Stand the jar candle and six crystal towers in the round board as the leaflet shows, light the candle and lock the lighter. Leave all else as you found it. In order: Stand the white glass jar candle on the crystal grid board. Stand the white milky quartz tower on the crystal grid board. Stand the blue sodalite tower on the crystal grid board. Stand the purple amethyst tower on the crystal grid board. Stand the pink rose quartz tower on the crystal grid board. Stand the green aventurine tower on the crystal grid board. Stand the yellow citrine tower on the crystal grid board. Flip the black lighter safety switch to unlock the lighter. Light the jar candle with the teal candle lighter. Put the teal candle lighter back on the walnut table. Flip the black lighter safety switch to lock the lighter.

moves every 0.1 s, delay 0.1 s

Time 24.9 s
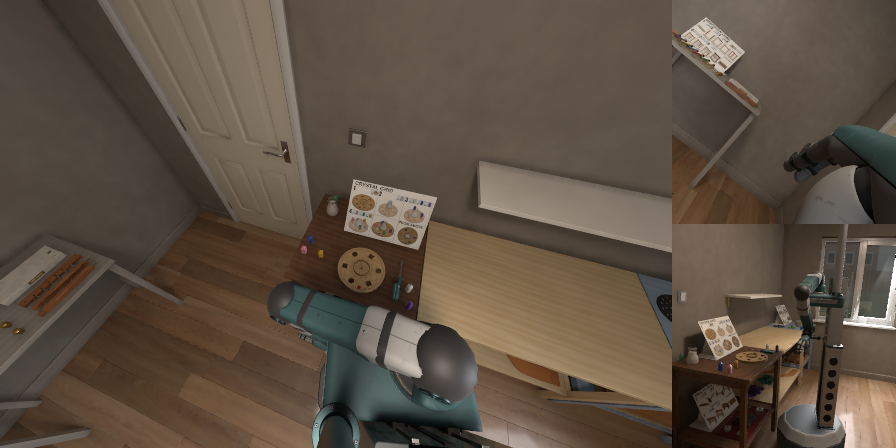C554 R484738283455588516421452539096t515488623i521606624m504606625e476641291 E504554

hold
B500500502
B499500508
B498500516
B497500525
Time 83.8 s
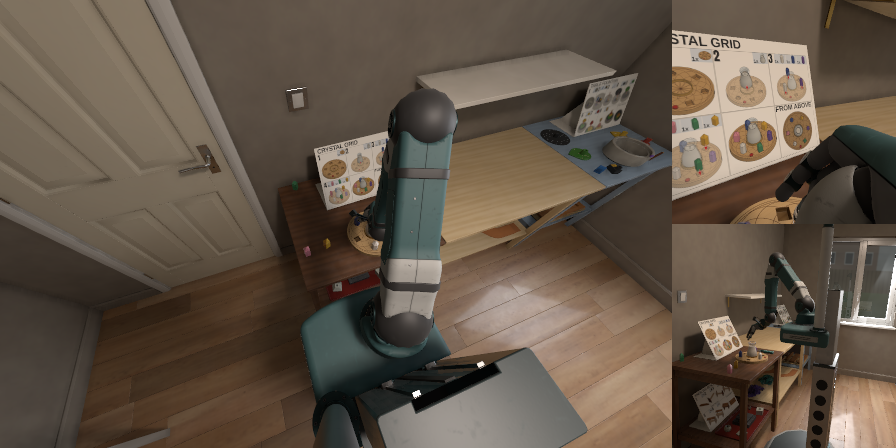C556 R528682382462587530551493586020t516522625i515572625m506544574e536552331 E481556

R461499490497483493500
R462499490497483493500
R462499490497483493500
R462499490497483494500
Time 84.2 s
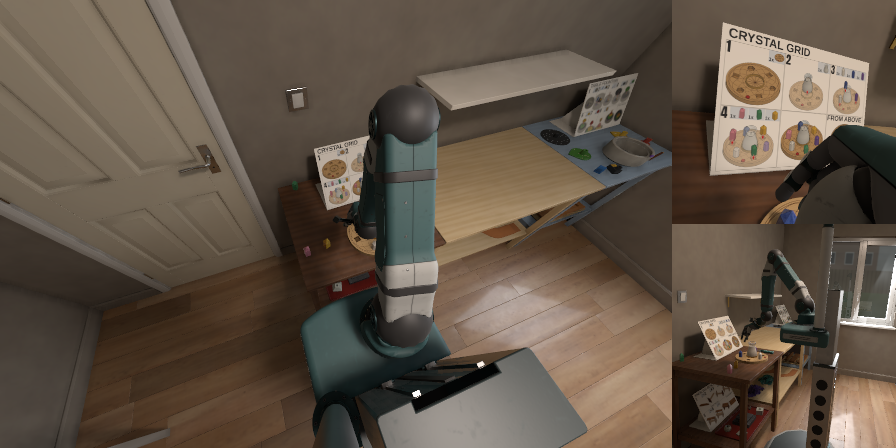C556 R513682377466593516526493596020t516522625i515572625m506544574e528549327 E481556

R463499490497483494500
R463499490497483493500
R463500489498483493500
R463500489498483494500
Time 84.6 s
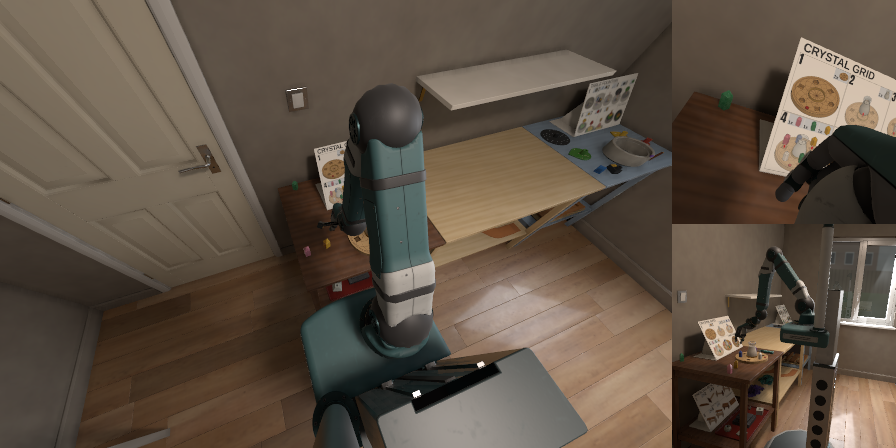C556 R498682372474596505501495600020t516522625i515572625m506544574e521547323 E481556

R462499490498483494500
R463501489499483494500
R465512488499483494500
R468524487499485494500
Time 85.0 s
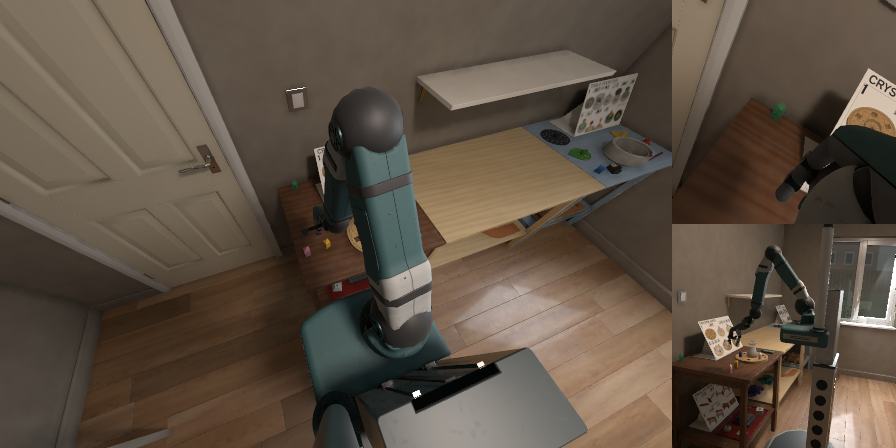C556 R483684367483599498475498597020t516522625i515572625m506544574e513548321 E481556

R475536489499489496500
R484542491500492498500
R490539493500495499500
R494531496500498500500
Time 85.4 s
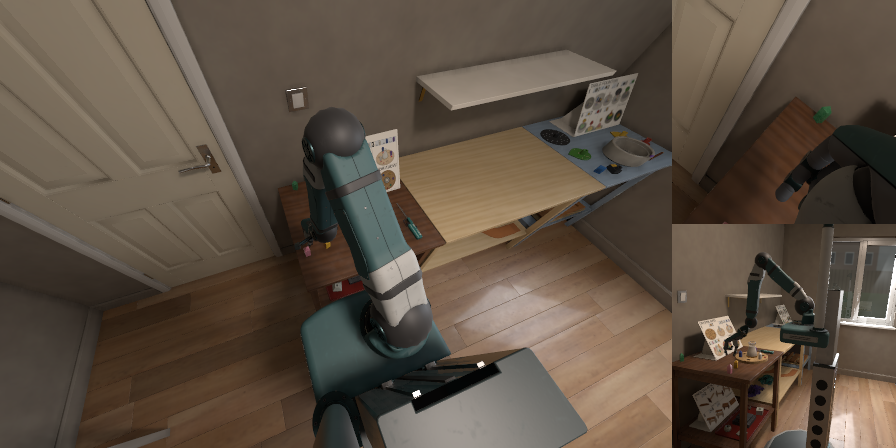C556 R476700363489599495462500593020t516522625i515572625m506544574e502561330 E481556

R497517497
hold
R500500500
hold
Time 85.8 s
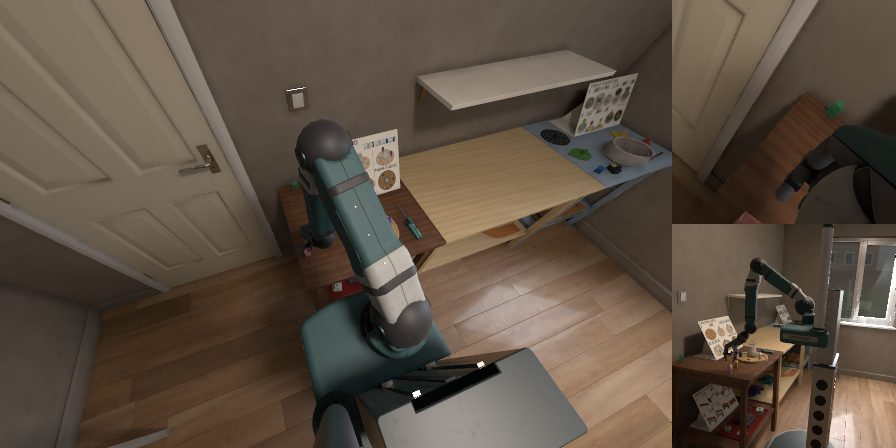C556 R475705363489599495462500592020t516522625i515572625m506544574e500565333 E481556

R500502500
R499512499500499500500
R498522499500498499500
R497524499
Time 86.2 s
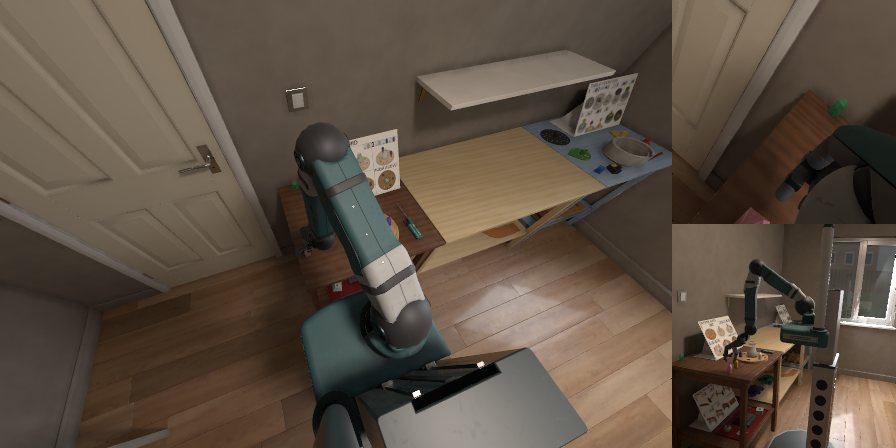C556 R474710363489599495460501592020t516522625i515572625m506544574e498570336 E481556

R498520499
R499512499
hold
hold
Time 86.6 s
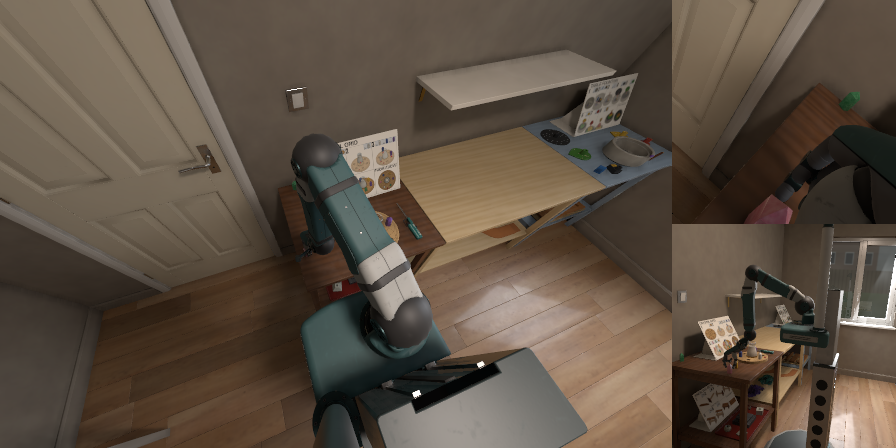C556 R474716362489599495460501592020t516522625i515572625m506544574e496576338 E481556

hold
R500502500t500506499i500496500
R500503500
R500502500t500505500
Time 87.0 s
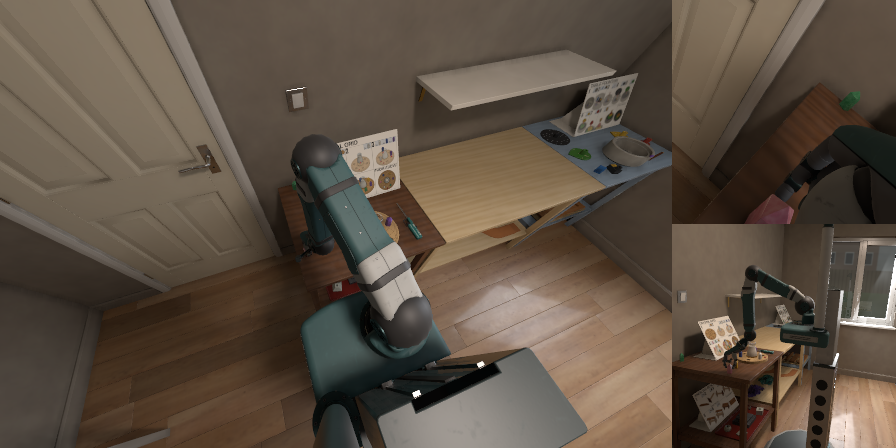C556 R474716362489599495460501592015t516526624i516569625m506544574e496576338 E481556

Rt499503500i499496500
Rt499503500
Rt500504500i500496500
Rt500504500i500495500
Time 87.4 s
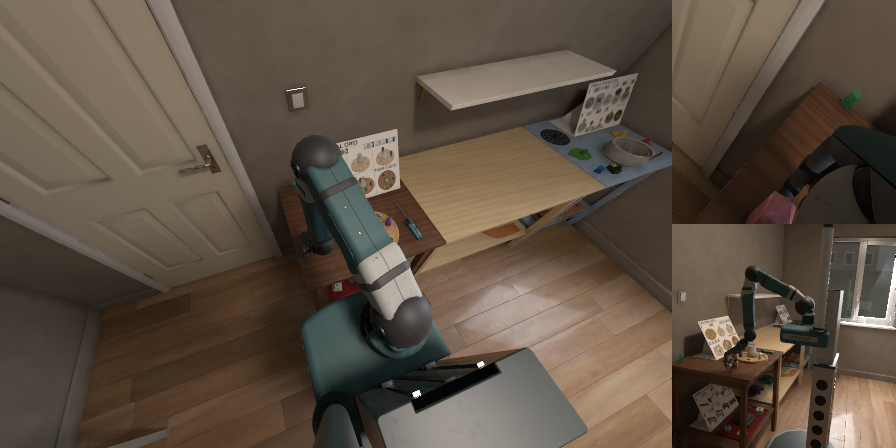C556 R474717362489599495460501592010t515529624i515566625m506544574e496576338 E481556

Rt500499500
Rt500502499i500497499m500500499
Rt501505498i501496498m500500497
Rt501507499i501497499
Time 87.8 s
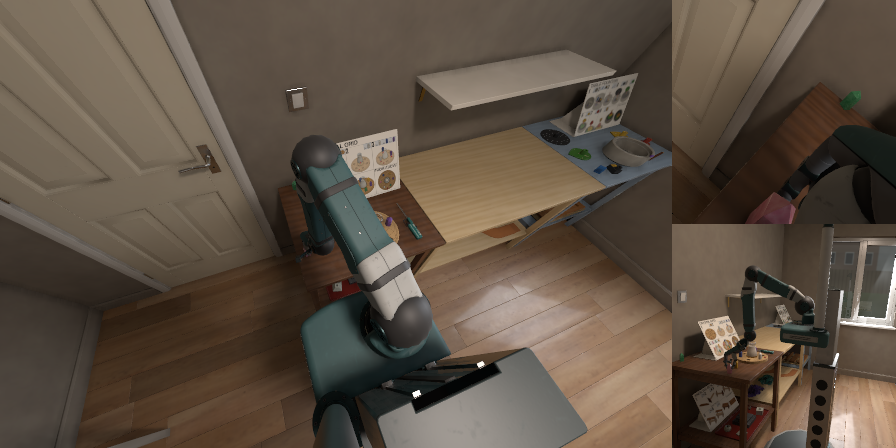C556 R474717362489599495460501592010t515529624i515564625m506544573e496576338 E481556

Rt501507499i501496499m500500497
Rt500506499m500500497
Ri500495499m500500497
R500500500501499500500m500500497
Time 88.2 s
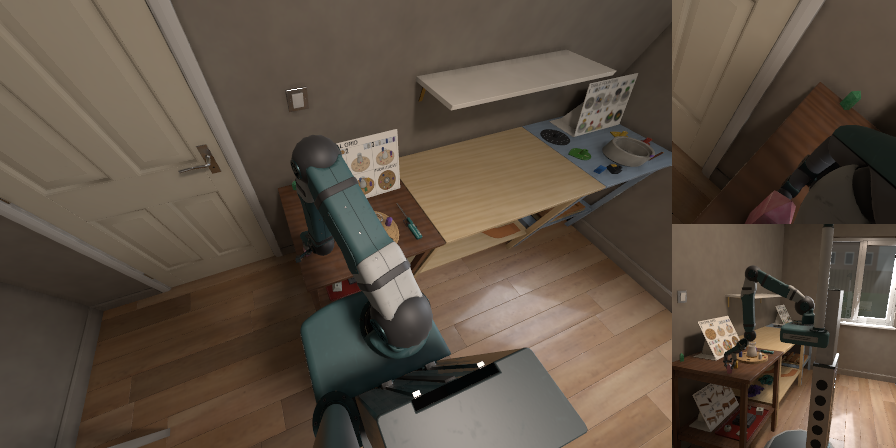C556 R474717362489599495460501592009t515530624i516564625m506544569e496577338 E481556

R499501499501496498500
R499501499502493495500
R498500500504489493500
R498500499505486492500
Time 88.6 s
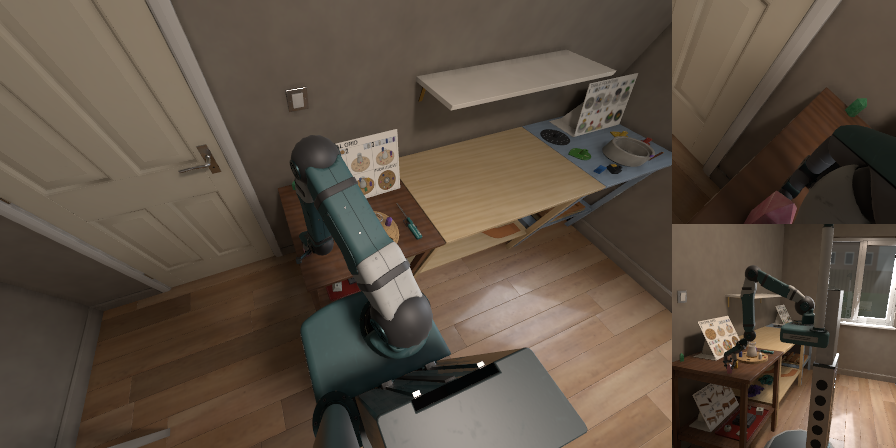C556 R474717362496600498450500587009t515530624i515564625m506544568e495576338 E481556

R498501499505485492500
R498501499506485492500
R499501498507485492500
R499501498507485492500
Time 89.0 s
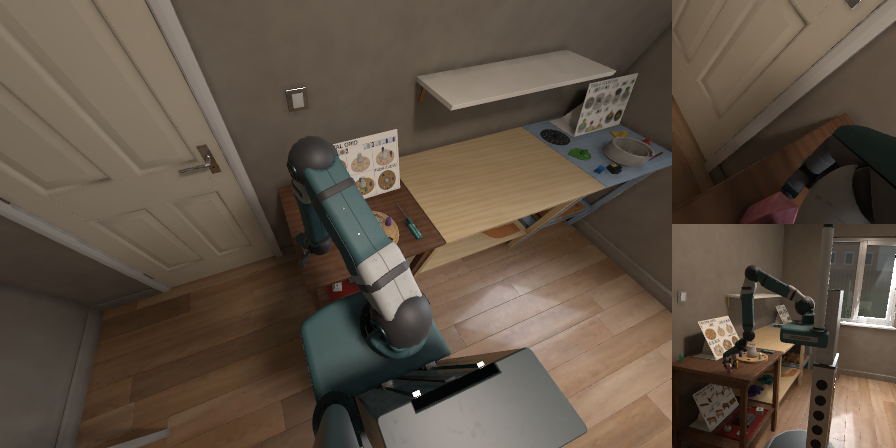C556 R473717362508599508432500573009t515530624i515564625m506544568e494576337 E481556

R499501498507485493500
R499501498508486493500
R499501497509486494500
R499501497509486494500
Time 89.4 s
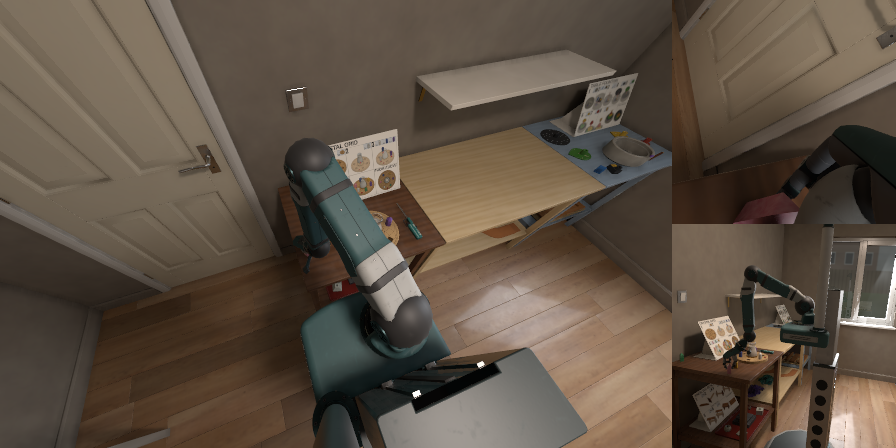C556 R473717362515596522418500557009t515531624i515565625m506544567e492577336 E481556

R500501498510486494500
R500501498510486494500
R500501497511487495500
R500501497511488496500
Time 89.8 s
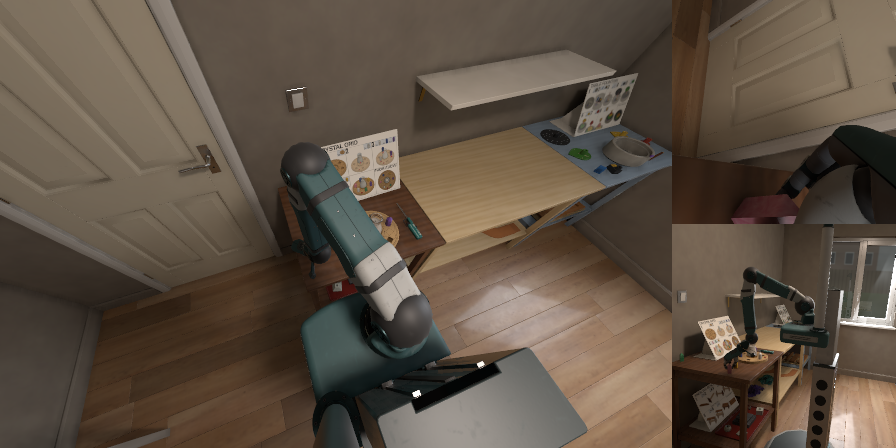C556 R473717361517590540408500538009t515531624i515565625m506544567e490580336 E481556

R500501499507493497500
R501498500
R505489499500501500500
R511480499499503500500
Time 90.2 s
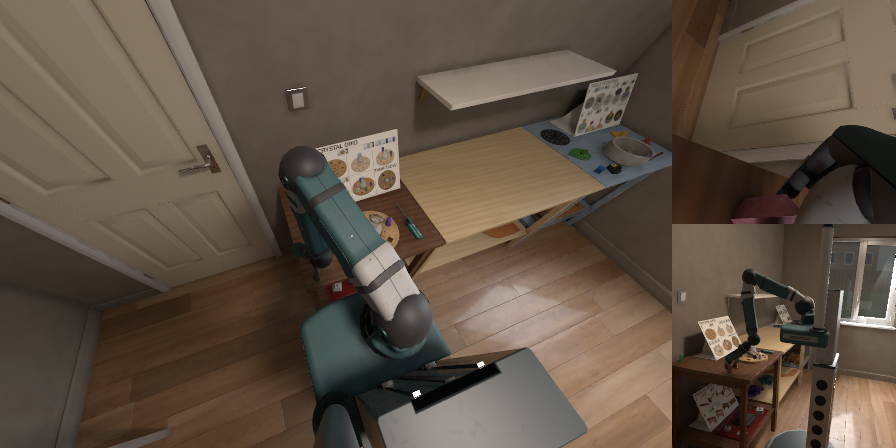C556 R474715361516587547406500533009t515530624i515565625m506544567e490579336 E481556

R525478496498507501500
R539481495498511502500
R546485498497514502500
R546488504497515501500
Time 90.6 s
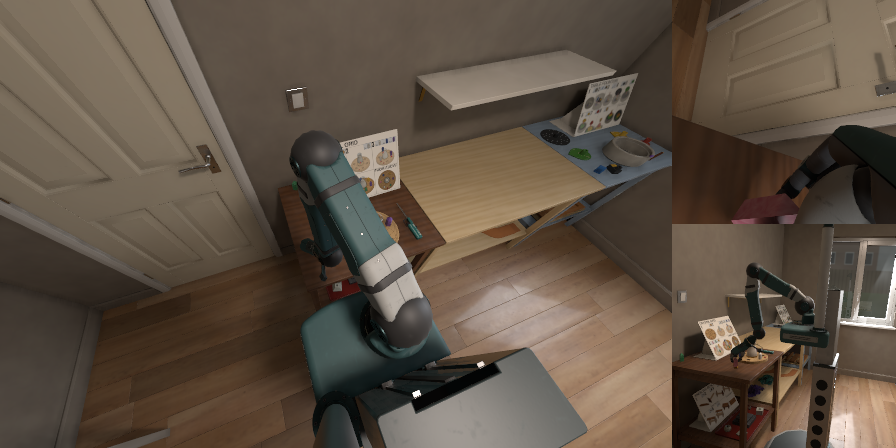C556 R488707359521589541412499547009t515530624i515565625m506544567e499571337 E481556

R545493512497516501500
R543498519497517501500
R542500522498517502500
R542500523498517502500
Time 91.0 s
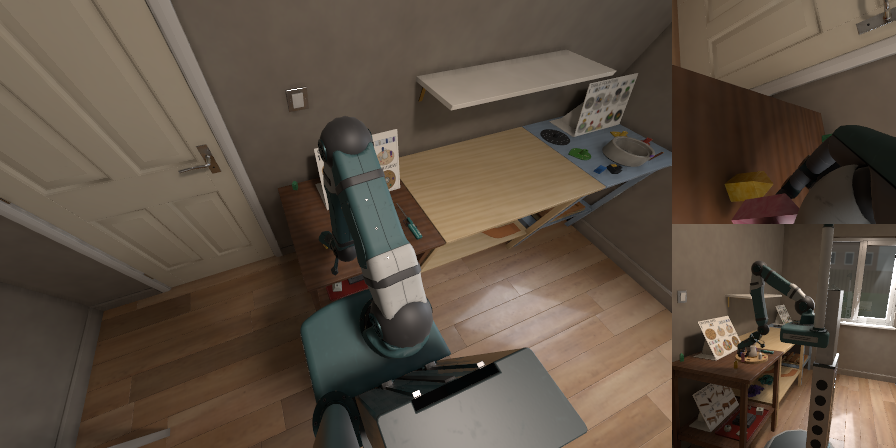C556 R507705365527591531426499567009t515530624i515565625m506544567e513568341 E481556

R543499523498517502500
R543499523498517502500
R539501522498515502500
R532504521498512501500
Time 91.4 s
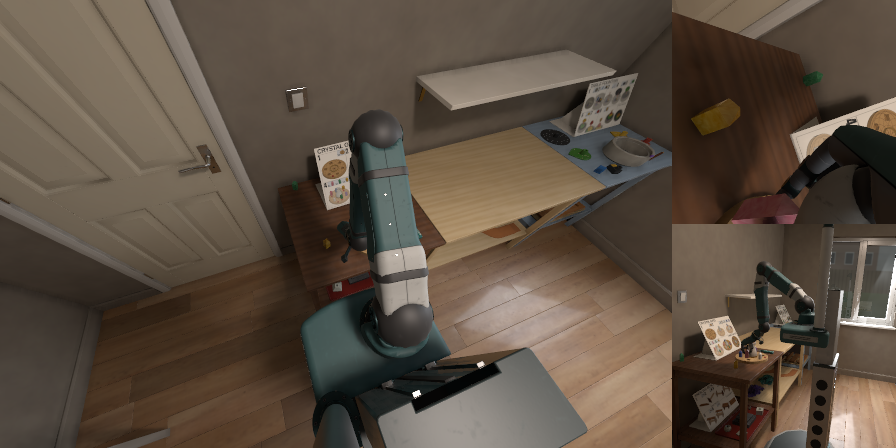C556 R524706375530593521444500583009t515530624i515565625m506544567e527567344 E481556

R520511514499507501500
R509516505
R503512501
hold
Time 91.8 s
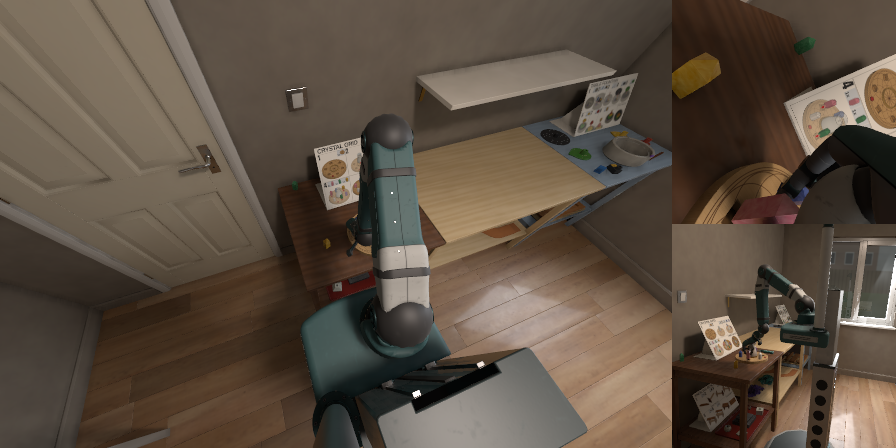C556 R529711378531593518450500586009t515531624i515565625m506544567e530572347 E481556

hold
R500500500500500500500
R500500500
R500501499
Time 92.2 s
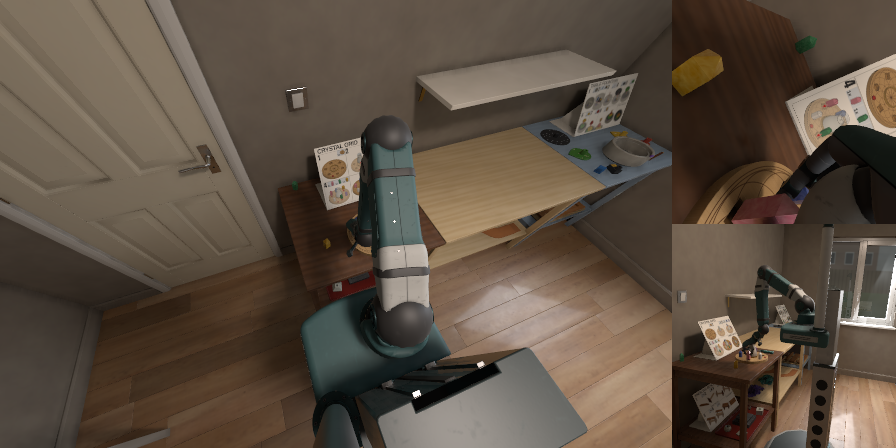C556 R529711378531593518450500586009t515531624i515565625m506544567e530572348 E481556

R499502499
R499503500
R500505500
R500505500
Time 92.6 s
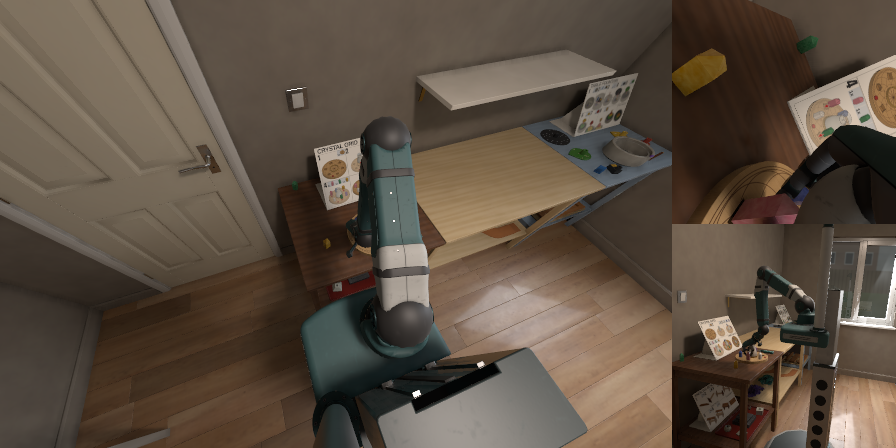C556 R529712378531593518450500586009t515531624i515565625m506544567e530574349 E481556

R500504500
R500504500
R500504500
R500504500
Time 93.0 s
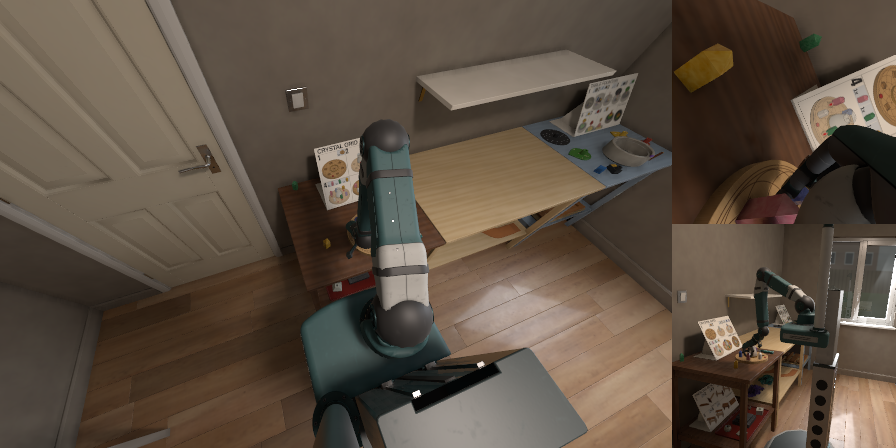C556 R529714378531593518450500586009t515531624i515565625m506544567e530576350 E481556

R500504500
hold
hold
Rt501504499i501496499m500500499
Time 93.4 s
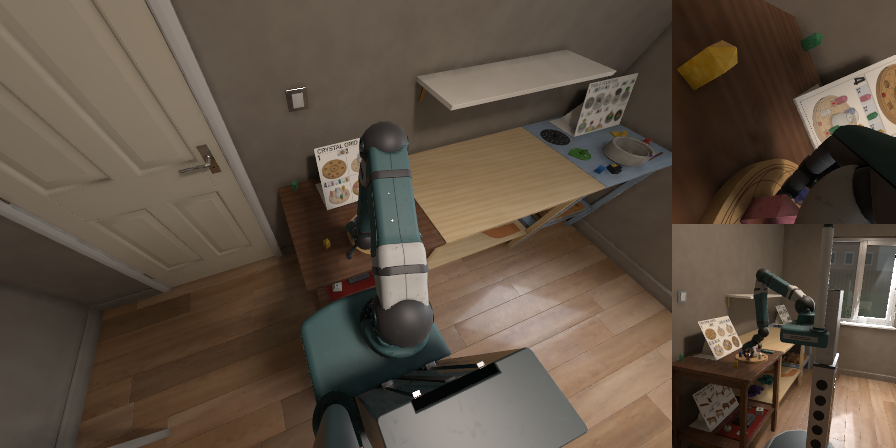C556 R529715378531593518450500586009t515530624i515564625m506544567e530577350 E481556

Rt500501500i500499500
R500499499t500499500i500501500m500500501
R499496499t500497500i500503500m500500501
R497487499500499500500t500495500i500505500
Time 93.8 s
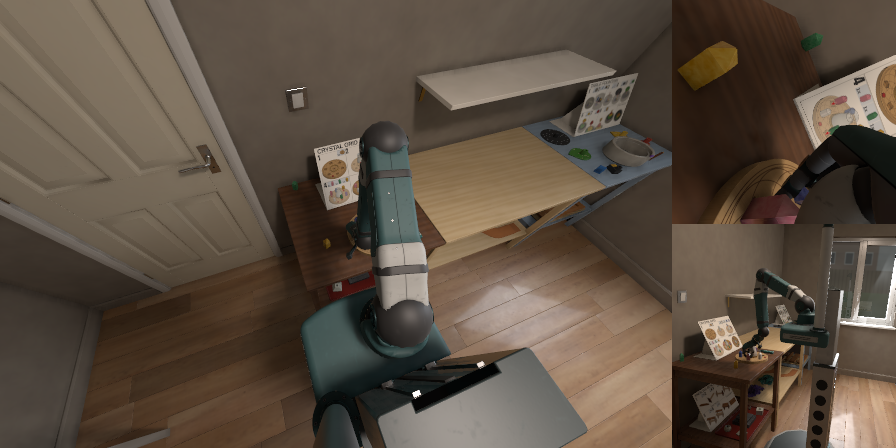C556 R529715378531593518450500586011t515529624i515566626m506544568e530576350 E481556

R493476497500498500500t500493500i500506500m500500502
R479473493500496502500i500504500m500499504
R465475493500495504500t501497500m500500505
R459484507499499508500m500499503
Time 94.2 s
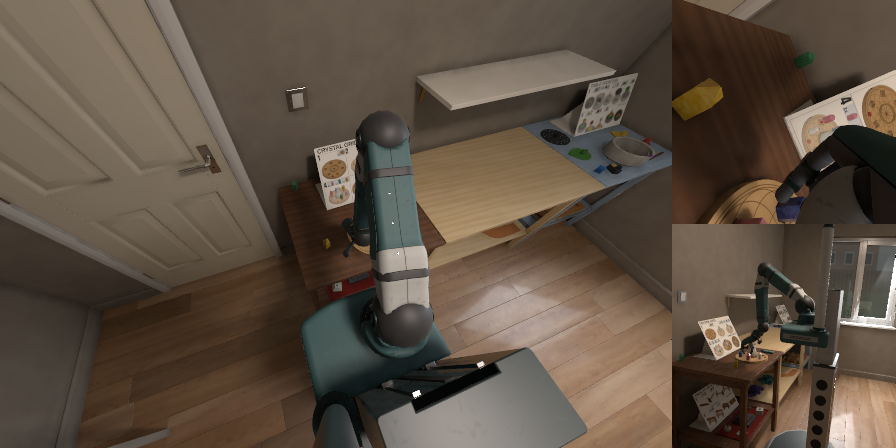C556 R520704376527594520445498584020t515522624i515572626m506543571e525566343 E481556

R458494524499505512500m500500502
R461498536498509514500m500500502
R463499540498511515500
R464499542498511515500
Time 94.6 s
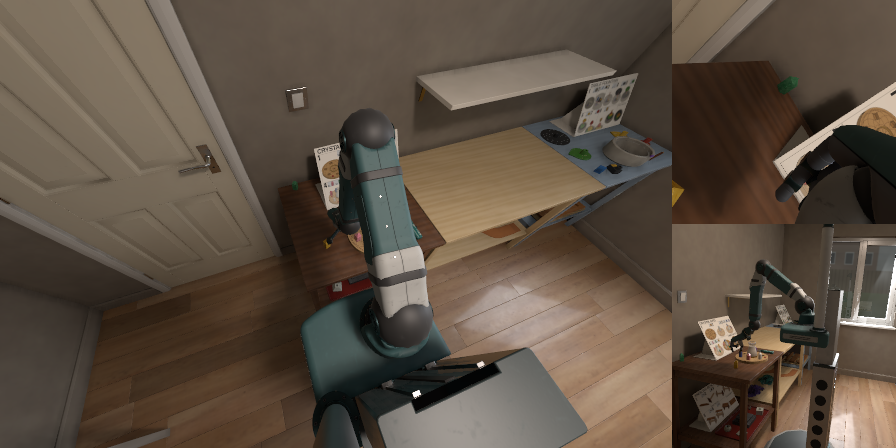C556 R503702389510598515456491589020t515522624i515572626m506543574e518566341 E481556

R465500542498511515500
R466500542498512515500
R467500541498512515500
R468500541497512514500
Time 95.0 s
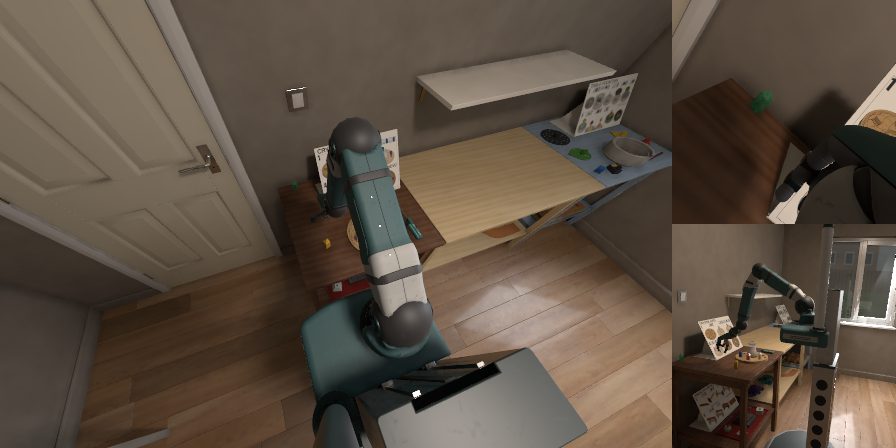C556 R487703408491599511476487596020t515522624i515572626m506543574e513573344 E481556

R468500541497512514500
R468500541498512514500
R468500540498512515500
R469501540497512514500
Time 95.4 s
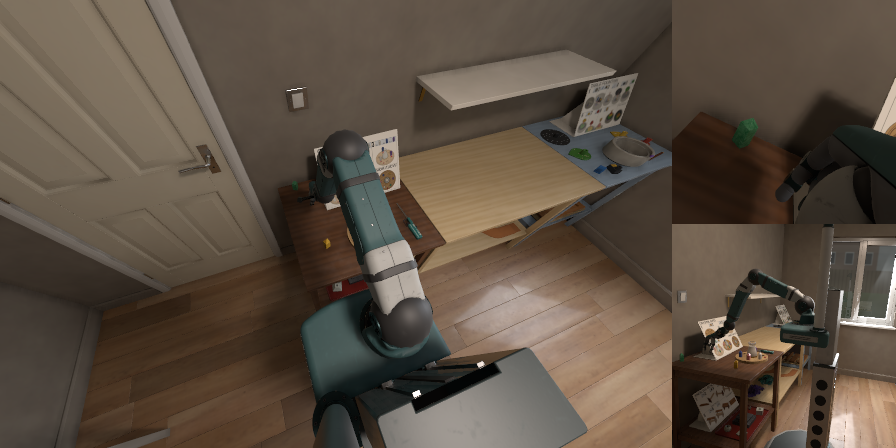C556 R472703425471595509496489599020t515522624i515572626m506543574e509582348 E481556

R469501540497512514500
R470501540497512514500
R474501541497512514500
R488501544498512512500
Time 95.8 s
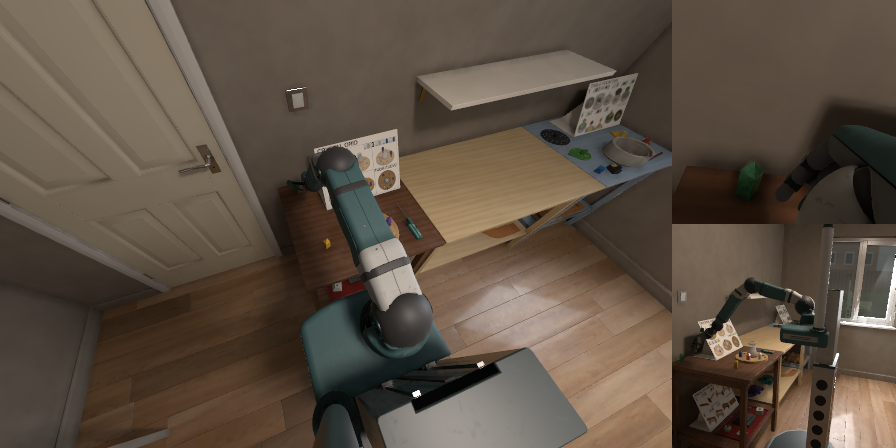C556 R458703443454588510515496599020t515522624i515572626m506543574e505596352 E481556

R502503543499511509500
R505511533499508506500
R501517520500504503500
R500513509
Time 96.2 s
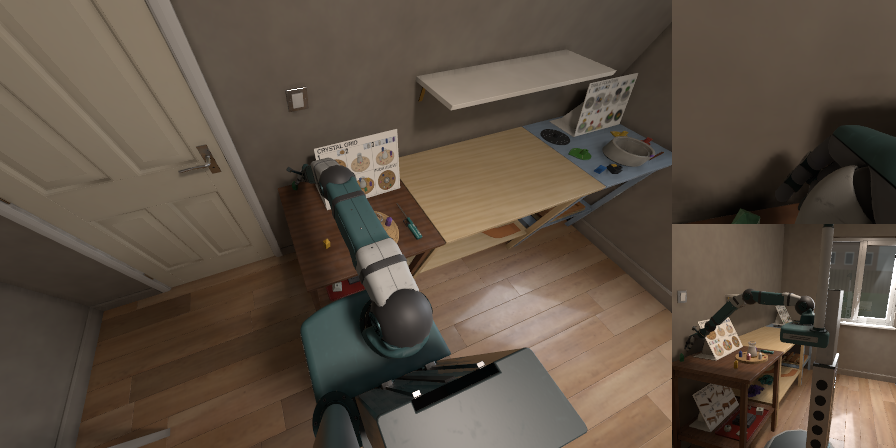C556 R457707457447584514527501596020t515522624i515572626m506543574e506613354 E481556

hold
R502500501
hold
hold
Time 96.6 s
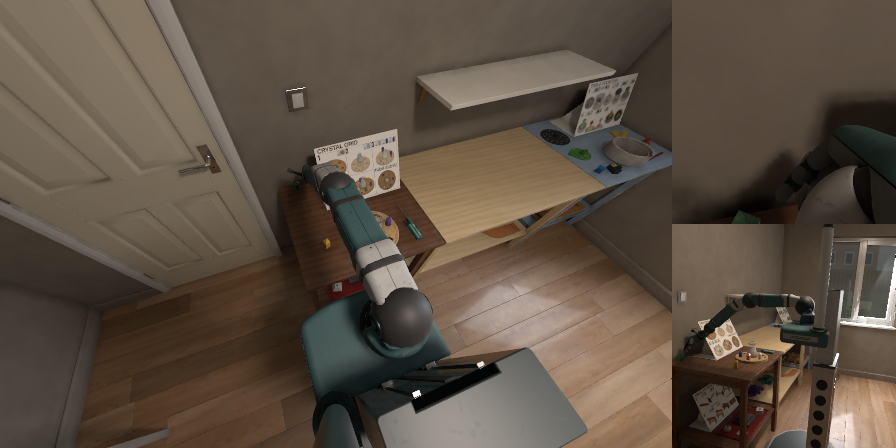C556 R458708458447583514527500596020t515522624i515572626m506543574e506615355 E481556

hold
hold
R494510501500500501500
R488520503501500502500
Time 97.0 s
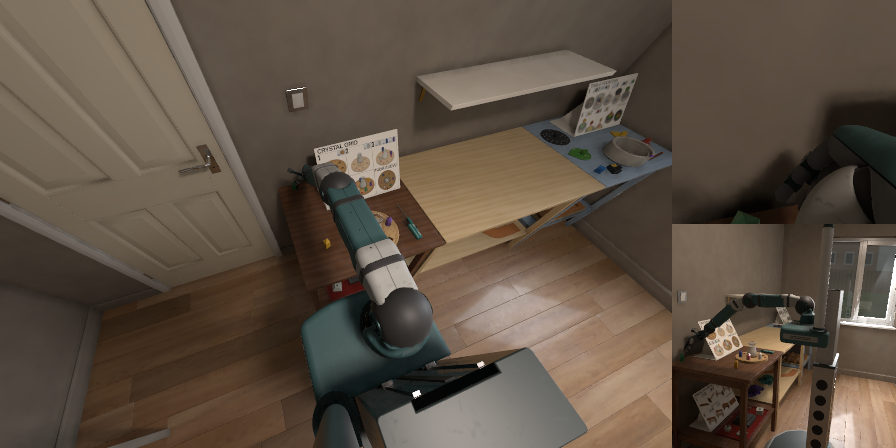C556 R457709459446583515527500596020t515522624i515572626m506543574e506617355 E481556

R487522503
R489517503500499501500
R494510502
hold
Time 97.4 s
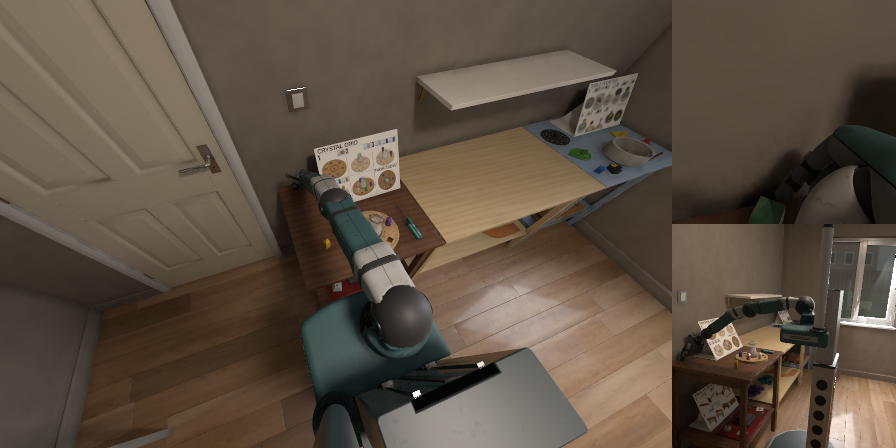C556 R452717460445582514526501597020t515522624i515572626m506543574e505631353 E481556

hold
hold
R499501500t500505500i500495500
R497502500
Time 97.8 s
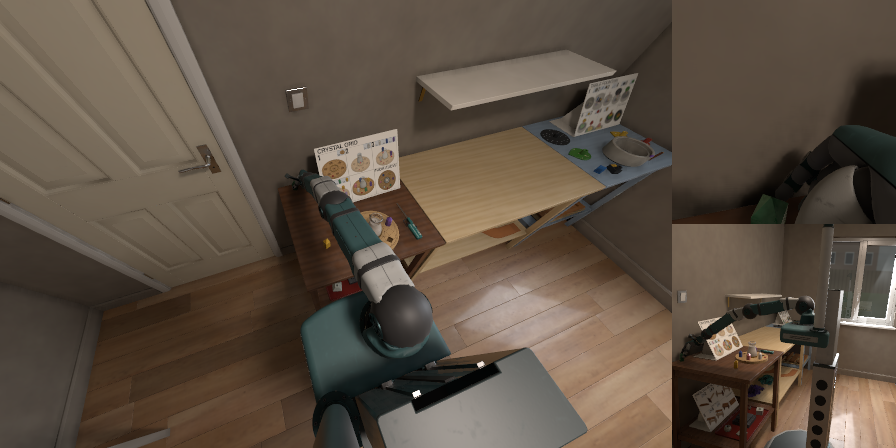C556 R452717460445582514526500597019t515523624i515571626m506543574e505632353 E481556

R498502500t500505500i500494500
Rt500504500i500494500
Rt500504500i500494500
Rt499504500i500494500
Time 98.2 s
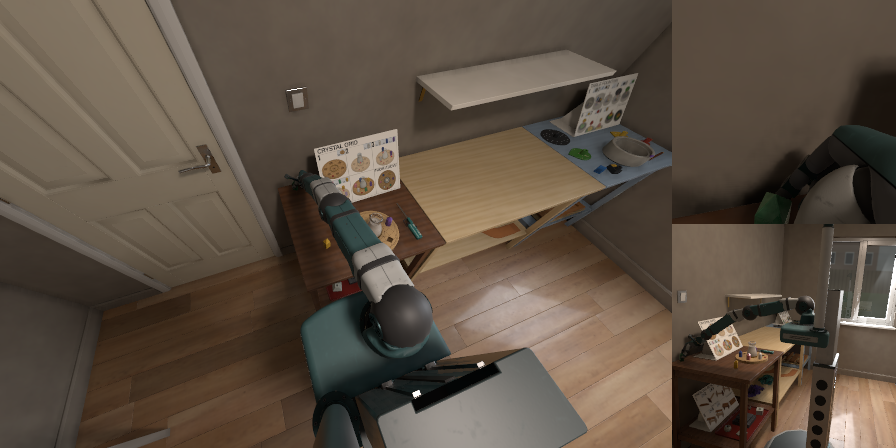C556 R451717460445582514526501597010t516528625i515564626m506543574e505633352 E481556

Rt500502499i500497499
Rt500505498i501494498m500500498
Rm500500497
Rt501507499i501494499m500500497
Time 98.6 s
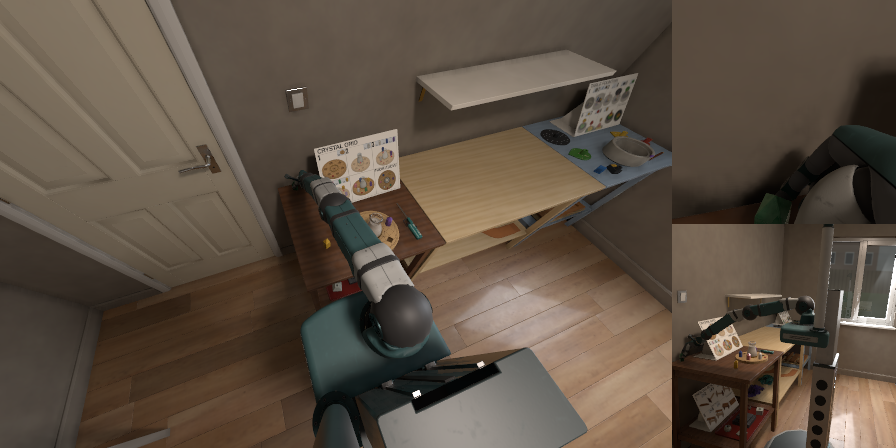C556 R451717460445582514526501597009t515528624i515562625m506543573e505633352 E481556

Rm500500497
hold
Rm500500497
hold
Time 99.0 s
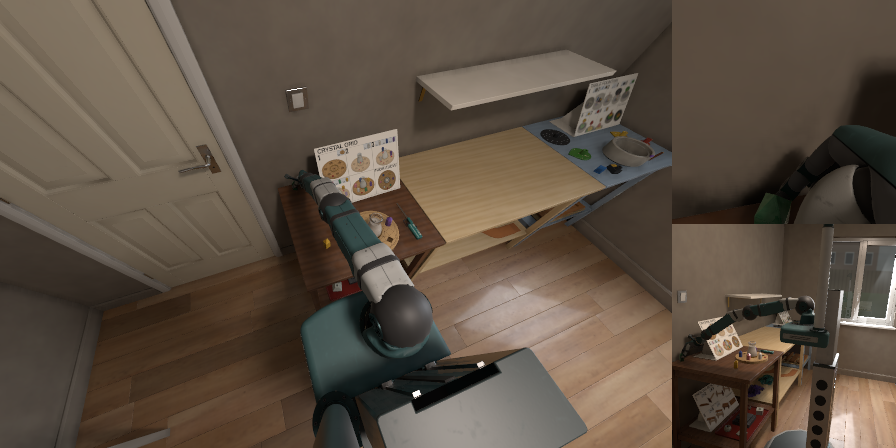C556 R451717460445582514526501597009t515529625i515563626m507543570e505633352 E481556

R500501499501502503500
R501502499502504506500i501493498m500501498
R501502499503506510500
R502502498504508513500
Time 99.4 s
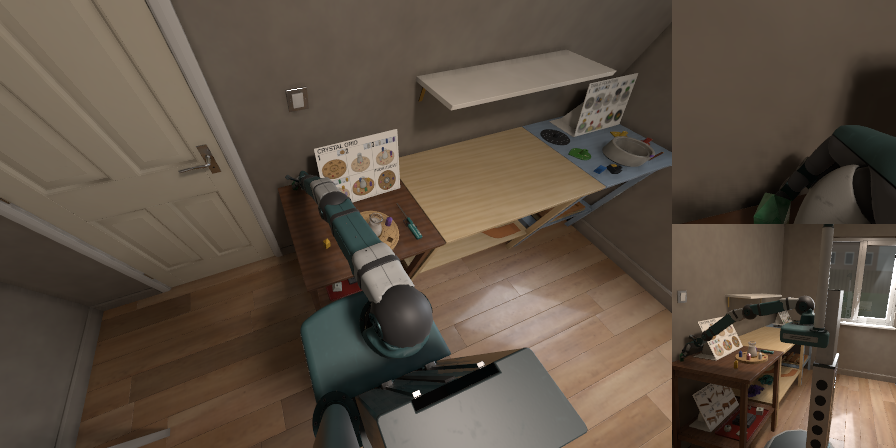C556 R451718460439577520531500595009t516529625i516562626m507544567e505631353 E481556

R502503498505508514500
R502503498506507514500
R501503498506506514500
R501503498506506514500
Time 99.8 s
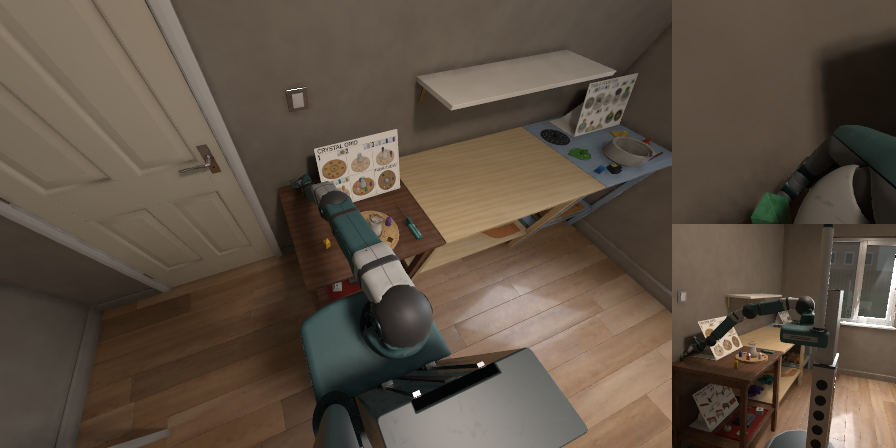C556 R452718459427560533542500591010t516529625i516562626m507544567e505632352 E481556

R501504498507505515500
R501504499507504514500
R501503499505502508500
R501499499502501503500
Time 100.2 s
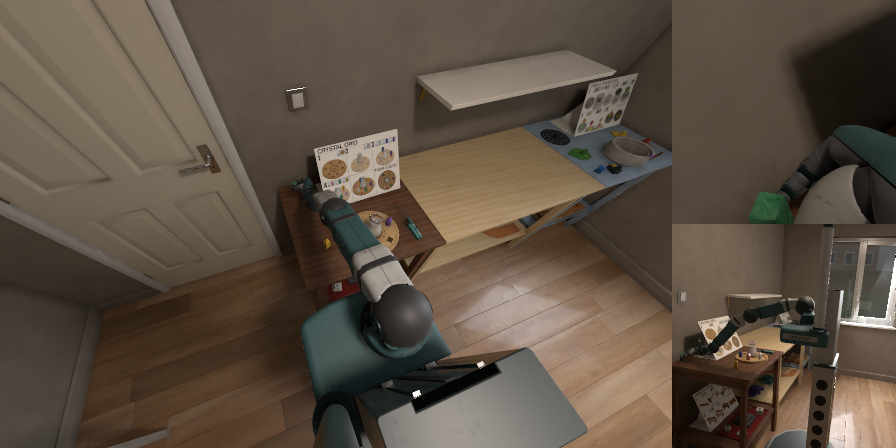C556 R452718459420543542547500588010t516529625i516562626m507544567e505639351 E481556

R501488498
R501475496
R502464489
R504458482
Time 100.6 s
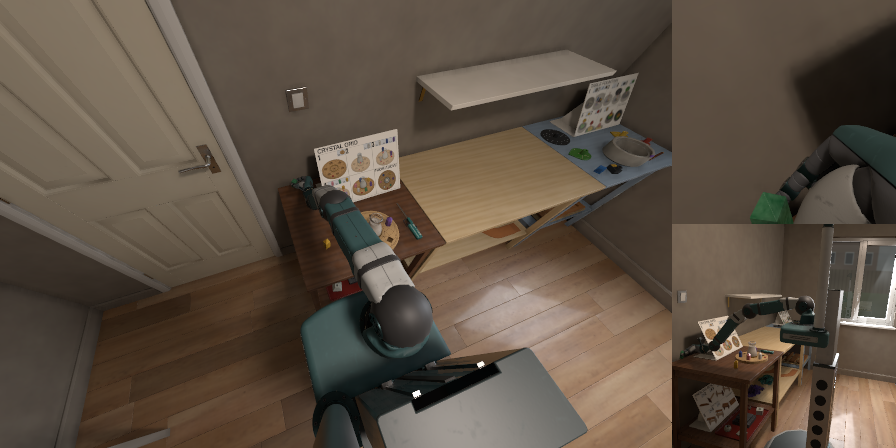C556 R453709457420542543547500588010t516529625i516562626m507544567e505624353 E481556

R504455479500499500500
R503455477
R504456476
R507458476
